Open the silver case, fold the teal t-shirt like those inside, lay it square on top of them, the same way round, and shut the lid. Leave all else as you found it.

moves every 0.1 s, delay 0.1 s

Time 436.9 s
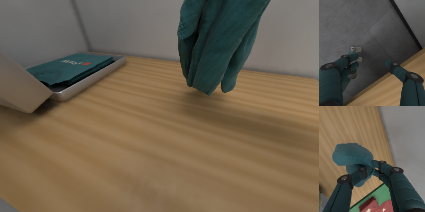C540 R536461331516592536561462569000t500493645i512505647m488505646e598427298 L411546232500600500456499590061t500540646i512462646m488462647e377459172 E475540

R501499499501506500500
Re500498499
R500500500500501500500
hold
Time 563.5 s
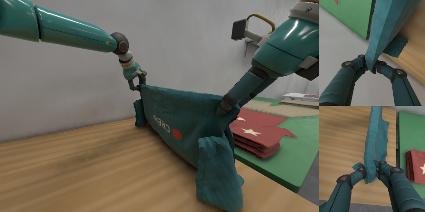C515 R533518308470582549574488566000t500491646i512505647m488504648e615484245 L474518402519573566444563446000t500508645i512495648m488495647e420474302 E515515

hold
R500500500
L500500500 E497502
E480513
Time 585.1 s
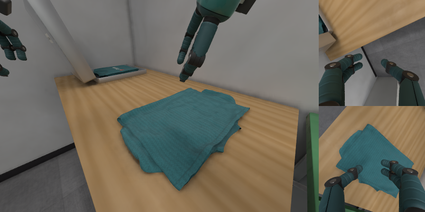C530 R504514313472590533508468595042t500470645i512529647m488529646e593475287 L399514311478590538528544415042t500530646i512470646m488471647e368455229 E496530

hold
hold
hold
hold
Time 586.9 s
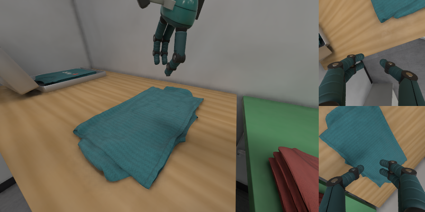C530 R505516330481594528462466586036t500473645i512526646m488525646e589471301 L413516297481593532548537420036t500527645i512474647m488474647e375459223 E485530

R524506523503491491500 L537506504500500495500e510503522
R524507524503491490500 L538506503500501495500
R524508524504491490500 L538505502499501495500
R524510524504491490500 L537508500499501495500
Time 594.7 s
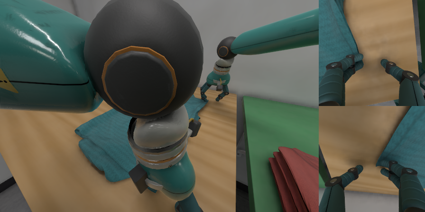C530 R562563379507595529403500523041t500470645i512527646m488529646e592488299 L504563277510599509567500426041t500530645i512472647m488472646e424498264 E485530

R498493500499501501500i500502500 L498492501501500501500
R496497501499501502500 L496496503501499502500
R492499503499501503500i500501500 L493499506502497502500
R488500504499502503500 L489500510502497502500
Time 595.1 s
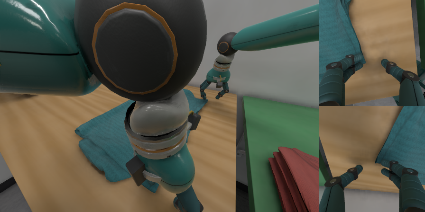C530 R560561380505596528403498524042t500470645i512529647m488529646e591488299 L502561278508599511569503428042t500530645i512472647m488471646e423497265 E485530

R488501504499502503500 L489500509502497502500
R491501503499502503500 L491500507502497502500
R495502502 L495502504502498501500
R498504501500500501500 L498504502
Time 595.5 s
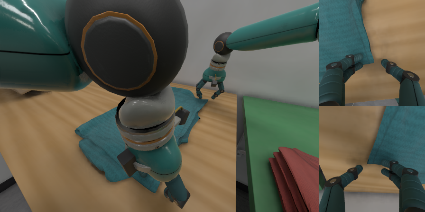C530 R556562381502596526404494527042t500470645i512529647m488529646e587489300 L498562281505599515572507431042t500530645i512472647m488471646e421496264 E485530

R500505500 L500505500
L500503500
hold
hold
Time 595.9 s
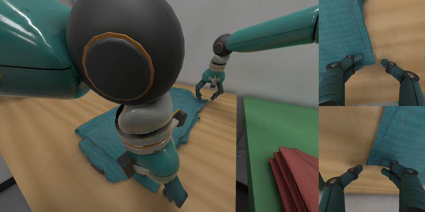C530 R556563381501596527404494527042t500470645i512529647m488529646e587489300 L498563281505599515572507431042t500530645i512472647m488471646e421496264 E485530

R500501500
hold
R500502500 L500502500
R500503500 L500503500
R500504500
R500504500 L500502500
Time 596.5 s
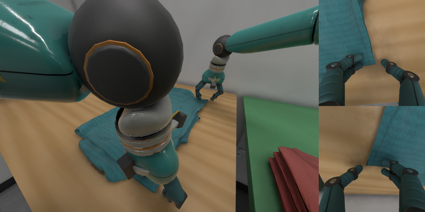C530 R556564381501596526404494527042t500470645i512529647m488529646e587490300 L498564281505599515572507431042t500530645i512472647m488471646e421497264 E485530

R500503500 L500503500
R500503500 L500503500
R500503500 L500502500
L500502500
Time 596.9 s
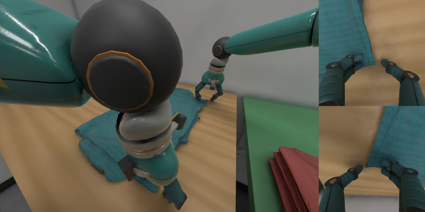C530 R556565381501596527404494527042t500470645i512529646m488529646e586491300 L498565281505599515572507431042t500530645i512472647m488471646e421497264 E485530

hold
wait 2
Rt500505500i500496500m500496500 Lt500495500i500505500m500505500
R500501500 L500500501
R499501500t500505500m500496500 L499500501i500505500
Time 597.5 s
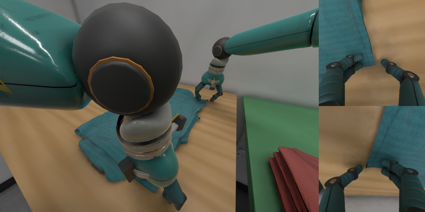C530 R556565381501596527404493527038t500472645i512528646m488528646e586491300 L498565281505599515572507431038t500528645i512473647m488473646e421498264 E485530

R498501500t500505500i500496500m500496500 L499500502t500495500i500505500m500505500
Rt500505500i500496500m500496500 L498500502i500505500m500505500
R499502500t500505500i500496500m500496500 Lt500496500i500505500
R499502501t500505500i500496500m500496500 L499499501t500496500i500505500m500505500
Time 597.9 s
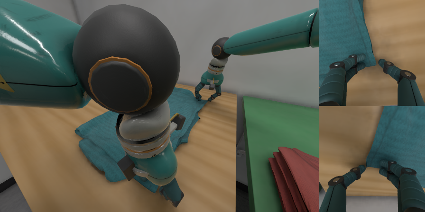C530 R555565381501596527404493527027t500479645i512524646m488522646e586491300 L498565282505599515572507431025t500522645i512480647m488480646e421497264 E485530

R499502501t500505500m500496500 L499500502t500496500i500505500m500505500
R499502500t500505500i500496500m500496500 L499500502t500496500i500505500
R499502500t500505500m500496500 L499500502t500496500i500505500m500505500
R499503500t500505500i500497501m500496500 L498500501t500496500i500505500m500505500
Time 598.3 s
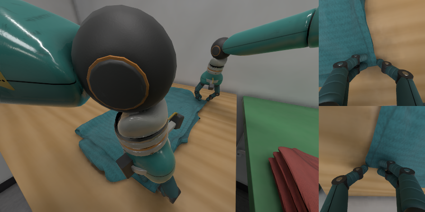C530 R554565381501596527404493527018t500484645i512521646m488519646e585491300 L497565282505599515572506431016t500518645i512485647m488484646e421497264 E485530

R499503500t500505500i500497501m500496500 L498501501t500496500i500506500m500505500
R499502500t500505500i500497501m500496500 L499502501t500496500i500506500m500505500
R499503500t500505500i500496500m500496500 L499502502t500496500i500506500m500505500
R499503500t500505500i500496500m500496500 L499502502t500496500i500506500m500505500
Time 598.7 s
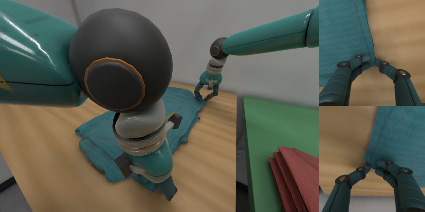C530 R554565382501596527404493527008t500491645i512518646m488514646e584491301 L497565283505599515572507431004t500513645i512492647m488490646e420497263 E485530

R499503500t500505500i500496500m500496500 L499502502t500496500i500506499m500505500
Rt500505500m500496500 Lt500496500i500506499m500505500
Rt500505500i500497501m500496500 Lt500495500
R501503500i500497501m500495500 Lt500495500i500503500m500500501
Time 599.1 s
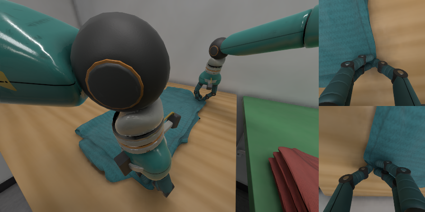C530 R553565382501596527404493527000t500496646i512515646m488509647e584491301 L496565284505599515572507431000t500509646i512498646m488494647e420497263 E485530

Ri500496501m500495500 Lt500494500m500499500
R502503500i500496500m500495500 Lt500493499
R502503500i500501500m500494499 L500502500t500493497i500505498m500505498
R502502500i500501500m500493499 Lt500482490i500515493m500515494
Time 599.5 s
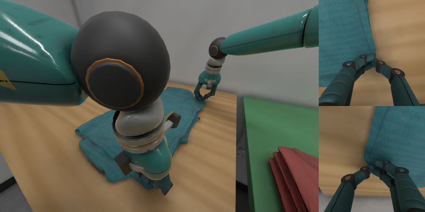C530 R553565382500596527404493527000t500497646i512513647m488507648e583491301 L496565284505599515572507430000t500506647i512498647m488493647e420497264 E485530

Rt500508496i500495498m500494497 Lt500473482i500523487m500523489
Rt500519489i500485494m500486492 L500501500t500471480i500525485m500524487
Rt500528481i500477490m500478487 Lt500474481i500524485m500519489
Rt500526481i500477489m500478487 Lt500476483
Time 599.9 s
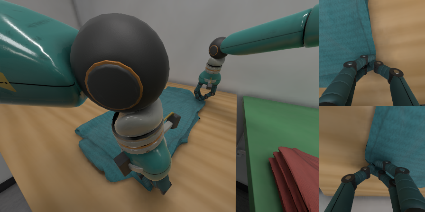C530 R553565382501596526404493527000t500505642i512509644m488500644e583491301 L496566283505599515572507431000t500498642i512503645m488503643e420497263 E485530

Rt500521484m500482489 Lt500478484
hold
R500501500i500484492m500483490 Li500519488
hold
R500500500
R499496500 L500496500
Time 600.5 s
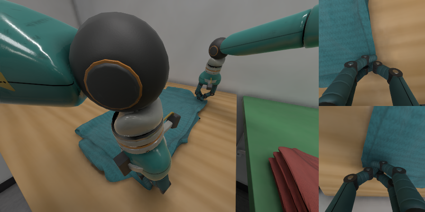C530 R553565382501596527404494527000t500507641i512505644m488499643e583491301 L496566284505599515572507431000t500498642i512504645m488503643e420497263 E485530

R499491500 L499491500
R499488501 L498488501
R498489501 L498489501
R497489501 L499489501
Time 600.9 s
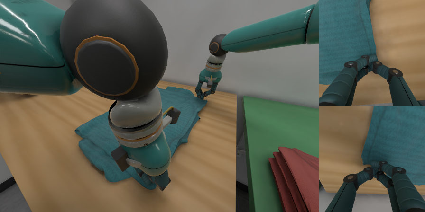C530 R553561382501596527404494527000t500507641i512505644m488498643e584489301 L496562284505599515572507431000t500498642i512504645m488503643e419495264 E485530

R498489501t500504496i500494498m500493497 L499489501
R499489501t500501497i500497499m500496499 L498489501t500507503i500494502m500493503
R499489501t500498499i500499500m500499500 L498489501i500492502
R498488501t500501498m500499500 L499488501
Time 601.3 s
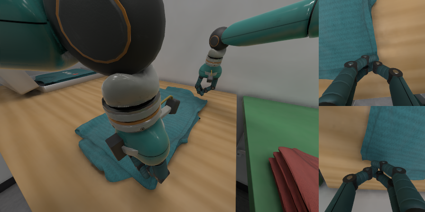C530 R552557382501596527404494527000t500504641i512506644m488497643e585487301 L495557284505599515572507431000t500500643i512502646m488501644e418492264 E485530

R498489501t500497501i500503501m500503502 L499489501t500499500i500500499m500499501
R499494501t500493502i500506502m500506503 L499494500t500498499i500502499m500501500
Lt500500499i500500499m500499500
L500500500t500505501i500497501m500496502
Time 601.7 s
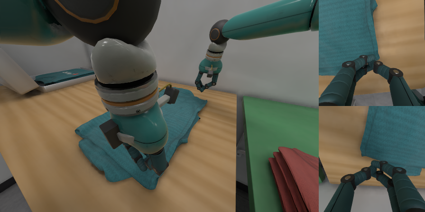C530 R551553383501596527404494527000t500501641i512508645m488498644e584485302 L494553284505599515572507431000t500499643i512500645m488501644e418490265 E485530

Rt500494502m500506503 Lt500506502i500495502m500494503
Rm500507503 Lt500505501m500495502
Rt500494501 Lm500495502
Rm500508503 Lt500505501
Ri500499500 Lm500494502
R502501498t500489502i500503500m500514504 L502501498t500510502i500490502m500489503
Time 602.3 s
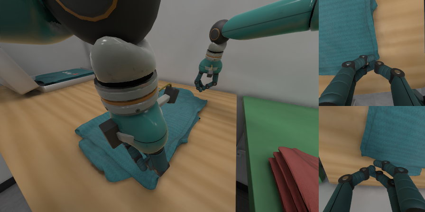C530 R551553383501596527404494527000t500499640i512511646m488497644e584485302 L494553284505599515572507431000t500501642i512500645m488501644e418490265 E485530

R505502497499500499500t500478503i500509500m500525505 L504502496499501500500t500521503i500479503m500478504
R507503496498500499500t500470503i500514500m500530505 L505503495498502500500t500529503i500471503m500476504
R507504495498500499500t500476503i500513501m500526503 L505504494498502500500t500526503m500474503
R507505495498500499500t500489501m500513500 L506505494498502499500t500513501
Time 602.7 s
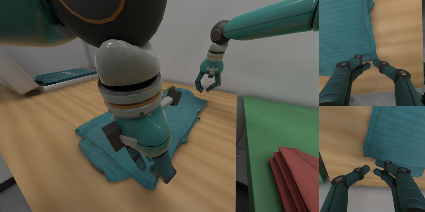C530 R554554381502597525404495527027t500476643i512521646m488520648e586485301 L496554283505599513570505429025t500522644i512479648m488482647e419491265 E485530

R508505496498500499500t500497501i500504500 L506505494498502499500t500504500i500496499m500493500
R507506497498500499500t500500501i500501500m500501499 L505506495497502500500
R505507497498501498500t500501501m500499499 L504507496497502500500t500499500i500501499m500501499
R503508498498501498500t500502501 L502508497498501499500
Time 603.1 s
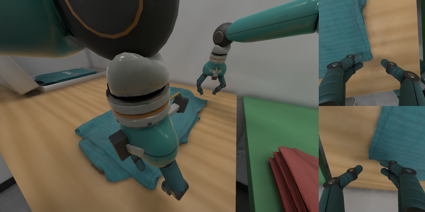C530 R557556380504597522404498527040t500470644i512526647m488528648e586486301 L498556280506599509568502427041t500530645i512472647m488472648e421492265 E485530

R502508499498500499500 L501508498498501499500t500498501
R500508499m500499500 L500508499i500501500
R500508499 L500508500m500501500
R500509500 L500508501
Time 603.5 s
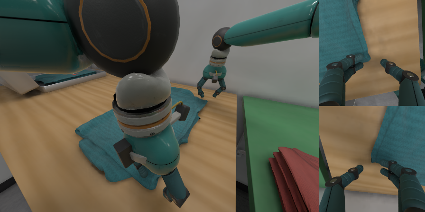C530 R557560379505598520404500527038t500472645i512526647m488527647e585488301 L499560280507599507567500426038t500528646i512473647m488473647e421495264 E485530

R500509500t500501500m500499499 L500508500t500499500i500501500
R500508500 L500508500
R500506500 L500506500
L500504500
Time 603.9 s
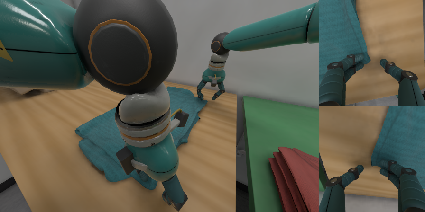C530 R557563379505598520404500527036t500473645i512526647m488526646e584490301 L499563280507599507567500426037t500527646i512474647m488474647e421496264 E485530

R500501500
L500500500
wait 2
R500501500 L500501500
R500503500 L500502500
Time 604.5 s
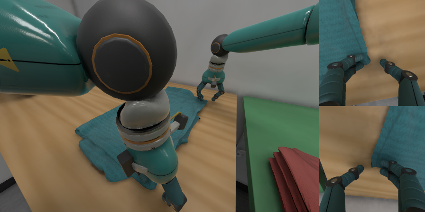C530 R557564379505598520404500527036t500473645i512526647m488526646e584490301 L499564280508599507567500426036t500527646i512474647m488474647e421497264 E485530

R500503500 L500503500
R500503500 L500502500
R500503500 L500502500
R500504500 L500503500
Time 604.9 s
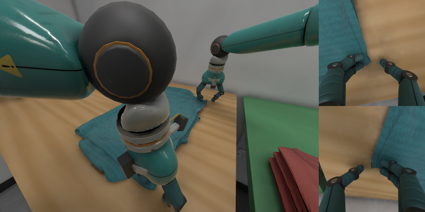C530 R557565379505598520404499527036t500473645i512526647m488526646e583491301 L499565280508599507567500426036t500527646i512474647m488474647e421497264 E485530

L500503500
L500503500
Ri500501500 L500503500
R501504500
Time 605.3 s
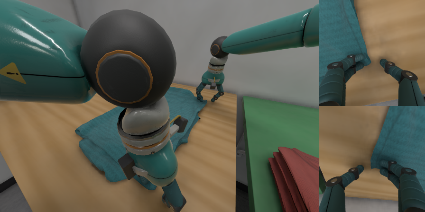C530 R557565379505598520404499527036t500473645i512525646m488526646e583491301 L499566280507599507567500426036t500527646i512474647m488474646e421498264 E485530

R502504499 L502502499
R504503498i500501501 L504502497
R505503498 L505502497
R505503498 L506502497
R505503498 L506502497m500502501
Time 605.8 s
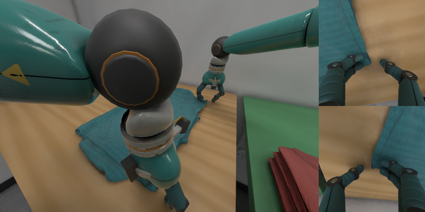C530 R558565379504598520404499527037t500473645i512527646m488526646e585491301 L500566279507599507567501426037t500527646i512474647m488473646e423498264 E485530

R505504498i500499501 L506502496
R506504498 L506502496
R506503497 L506502496m500503500
R506503497i500497500 L505502497m500504500
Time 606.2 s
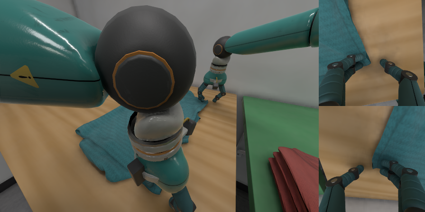C530 R559565378504598521404498527037t500473645i512529647m488526646e587491300 L503566278507599507567501426037t500527646i512474647m488472647e425498265 E485530

R506504498i500496500 L505502497
R506503498i500495500 L505502497m500504500
R506503498 L506502497
R505503498i500495500 L506502497m500504500
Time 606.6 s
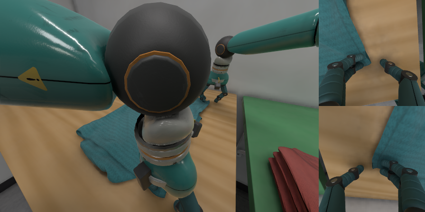C530 R561565378504598520404499527037t500473645i512527647m488526646e588491300 L505565277507599507568501426037t500527646i512474647m488473647e427499265 E485530

R505504498 L505502497
R504504498 L503502497
L502502498
L501502499
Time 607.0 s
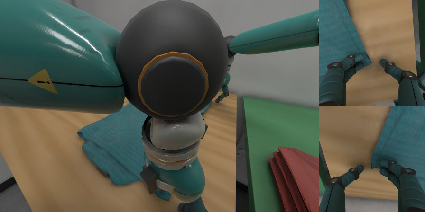C530 R562565377504598521404499527036t500473645i512525647m488526646e589491299 L506565276507599507567501426036t500527646i512474647m488475647e428499266 E485530

Lm500502499
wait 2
R503499499 L500497500m500501500
R503496499 L500492500
R501492500i500499499 L500490500m500499501
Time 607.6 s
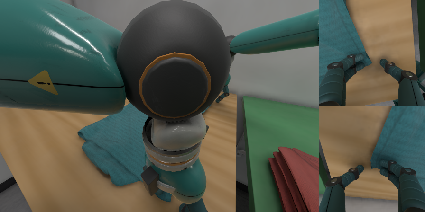C530 R563564377505598520404499527035t500473645i512524647m488526646e590490299 L506564276507599507567500426035t500527646i512474647m488476646e428498266 E485530

R499491500i500501499 L500491500
R496495501499501500500i500502500 L496495503500498501500m500498500
R493499503498502500500 L492499507499496501500m500499500
R489501504498503500500 L489501510499495501500
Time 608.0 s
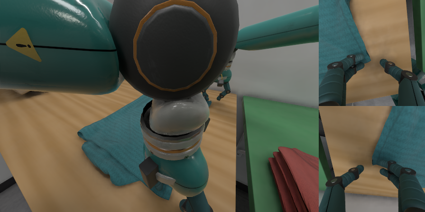C530 R561561378505598519404500529035t500473645i512525646m488526646e588489300 L505562277506600507570501428036t500527646i512474647m488474647e426496266 E485530

R488501505498504501500i500501500 L488501511499494502500
R491502503498503501500 L491501508499495502500
R496503502499502500500 L495502504499497501500
R499506501 L498506502
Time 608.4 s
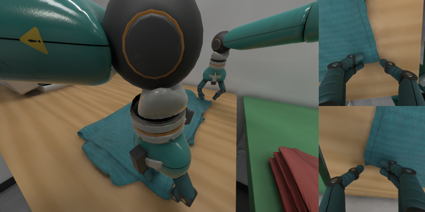C530 R557562379505599516405499532036t500473645i512526647m488526646e582490301 L501562280504600506574501433036t500527646i512474647m488474647e425496266 E485530

R499508500 L499508501500499500500
R500506500 L500506500
R501503500 L500503499
hold
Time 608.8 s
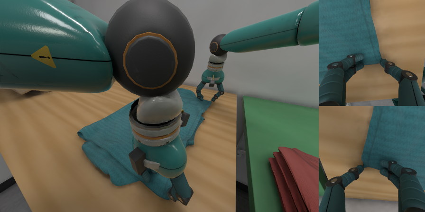C530 R557564379506598516406500533036t500473645i512526646m488526646e580491302 L501564281504600506575501434036t500527646i512474647m488474647e425497265 E485530

hold
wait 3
R500502500 L500502500
R500504500 L500503500
R500505499 L500503500
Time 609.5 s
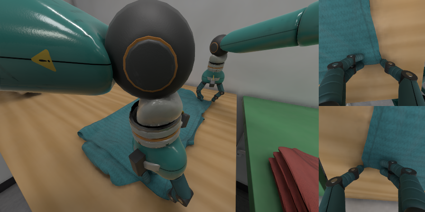C530 R557565379506598516406500533036t500473645i512526646m488526646e580491301 L500565280504600506575501434036t500527646i512474647m488474647e425497265 E485530

R500504499 L500503500
R500505500 L501504500
Ri500501501 L501504500
L500503500
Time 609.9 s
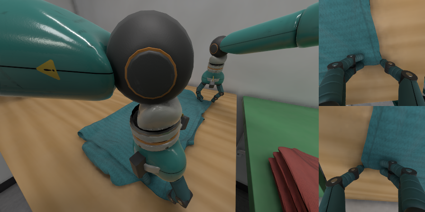C530 R557565379505598517406499533035t500473645i512525646m488526646e580492302 L501566281504600506575501434036t500527646i512474647m488474646e425498265 E485530

R501504499
hold
Ri500502502
Ri500503502
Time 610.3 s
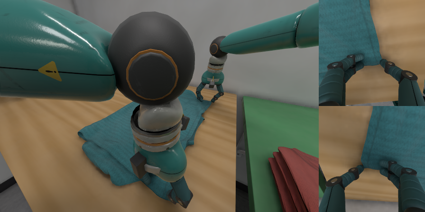C530 R557565379505598517406499533036t500473645i512525646m488526646e580491302 L501566281503600506575502434036t500527645i512474647m488474646e425498265 E485530

L500502500
hold
Ri500503502
Lm500500501
hold
Rt500504500i500496501m500496500 Lt500495500i500505500m500504501
R500504499 Lm500505500
R499504499t500504500i500495500m500496500 L499502501t500495500i500505500
Rt500504500i500495500m500496500 Lt500495500i500506500m500505500
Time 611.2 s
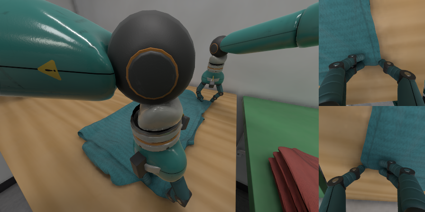C530 R557565379505598517406499533029t500476645i512522646m488523646e580491302 L500566281503600506575502434028t500523645i512477647m488477646e425498265 E485530

R500504499t500504500i500495500m500496500 L500503501t500495500i500506500m500505500
R500503499t500504500m500496500 L500502501t500495500i500506500
Rt500504500i500496500m500496500 L500502501t500495500i500506500m500504500
R500504499t500504500i500496500m500496500 L500503501t500495500i500506500m500504500
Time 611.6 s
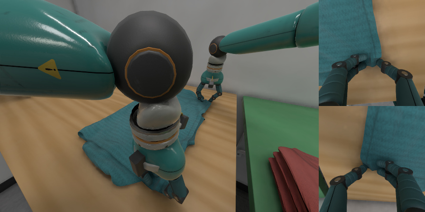C530 R556565379505598517406499533020t500481645i512518646m488518646e580491302 L500566281503600506575502434018t500517645i512483647m488481646e425498265 E485530

Rt500504500m500496500 L500503501t500495500i500506499m500504500
R500504499t500504500i500497500m500496500 L500502501t500495500i500506500m500504501
R500504499t500504500i500497501m500496500 Lt500495500i500506500m500504501
R500504499t500504500i500497501m500496500 L500503501t500495500i500506500m500504500
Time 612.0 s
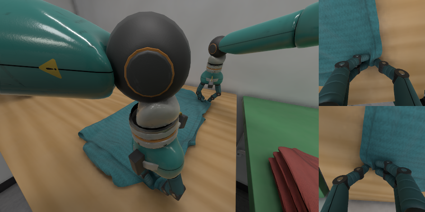C530 R556565379505598517406499533011t500486645i512515646m488514646e580491302 L500566282503600506575502434008t500511646i512488647m488485647e425497265 E485530

R500504499t500504500i500497501m500496500 Lt500495500i500507499m500505500
R500505499t500504500i500496500m500496500 L500503501t500494500i500507499m500505500
R500505499t500504500m500496500 Lt500494499i500506499m500505500
Rt500504500i500497501m500496500 Lt500493499i500506499m500505500
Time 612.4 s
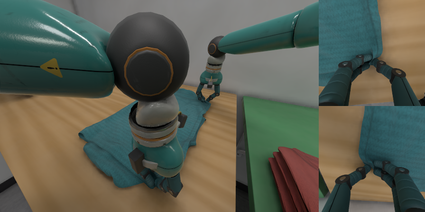C530 R555565379505598517406499533003t500490645i512511645m488509646e579492302 L500566282504600506575501434000t500507646i512493647m488489646e425497265 E485530

Rt500504500i500497501m500495500 L500503500t500498499i500506499m500505500
Rt500505500m500495500 Li500502499m500505500
Rt500505500i500502501m500494500 L500503500m500505500
Rt500502499m500493499 Lm500505500
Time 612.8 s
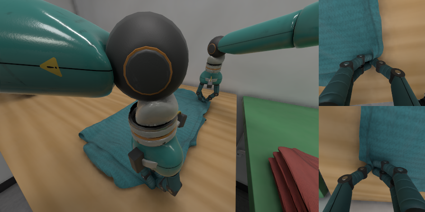C530 R555565379505598517406499533000t500492647i512510646m488507648e579492302 L500566282504600506575501434000t500507646i512493647m488493647e425497265 E485530

R502504499t500508497i500497499m500493497 Lt500492496i500507497m500505498
Rt500519489i500487495m500484491 Lt500480489i500516493m500513493
Rt500530481i500479490m500477486 Lt500471481i500523487m500521488
Rt500532479i500477489m500474485 L500502500t500469479i500525486m500522487
